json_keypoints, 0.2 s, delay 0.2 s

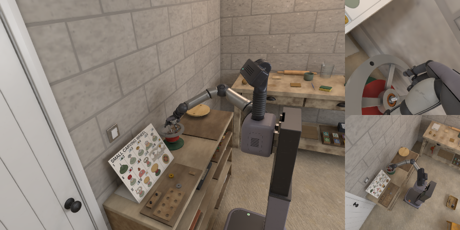R 648 -78 166, 6 -3 -100, 100 6 6, 59, tips 13 -10 103, 13 87 105, 6 37 63, -8 34 58. Base. Camera -53 1057 976, 45 -76 -47, -88 -46 -11
{"arm": {"points": [640.7, -74.6, 285.2, 608.8, -80.2, 163.0, 688.0, -75.2, 168.0], "thumb": [12.6, -10.2, 103.3], "index": [13.2, 87.1, 104.5], "middle": [5.5, 36.7, 63.2], "ring": [-8.4, 34.1, 57.8]}, "base": [0.0, 0.0, 0.000]}

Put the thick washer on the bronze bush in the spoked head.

{"arm": {"points": [638.6, -72.7, 294.2, 610.1, -78.1, 172.2, 682.5, -73.5, 176.8], "thumb": [12.7, -3.4, 104.3], "index": [12.2, 82.9, 105.6], "middle": [5.6, 36.6, 62.4], "ring": [-8.4, 34.1, 55.3]}}
